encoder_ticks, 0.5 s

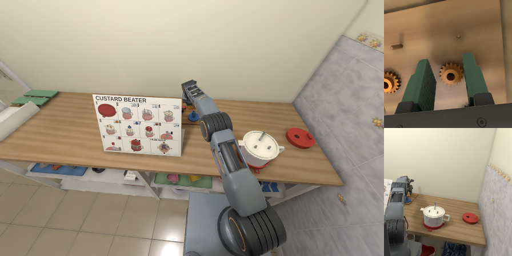R joints -22 65 38 -12 53 -152, 730 239 55, 44 -1 -90, -1 -100 0, 34. Torso joints 463. Base. Camera 17 173 627, 65 5 -76, 8 -100 0
1796,2790,2479,1908,2654,319,34,463,0,0,2048

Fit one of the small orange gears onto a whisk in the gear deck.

1796,2799,2490,1905,2634,326,34,463,0,0,2048
